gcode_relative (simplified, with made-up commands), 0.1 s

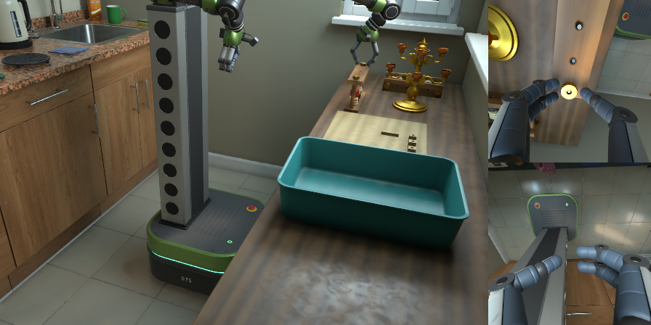R 142 -146 981, -13 -1 -99, 6 -100 1, 19, tips 0 -19 130, 12 18 131, -12 17 130. L 521 465 916, 1 0 -100, -100 -6 -1, 32, tips 0 25 145, 12 -24 146, -12 -24 146. Base. Camera 684 -1462 1376, -30 83 -46, 93 35 3

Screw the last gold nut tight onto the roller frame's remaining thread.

T1 G91 G1 X0.0 Y0.0 Z0.0 A0.0 B0.0 C0.0 S19.3
T2 G91 G1 X0.9 Y-0.5 Z0.2 A-0.2 B0.0 C11.8 S31.7
